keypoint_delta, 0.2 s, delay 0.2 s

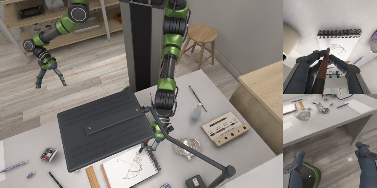R -527 828 701, 7 67 -74, -100 3 -7, 126, tips 0 -75 146, 12 74 147, -12 74 147. L -3 826 336, -47 85 -24, 35 -7 -93, 0, tips 0 4 145, 12 -14 147, -12 0 144. Base. Camera 922, -2 80 60, 100 3 0

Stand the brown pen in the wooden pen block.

R500500500 L496494499501501495498501504t500492497i500510497m500501499 B500500500
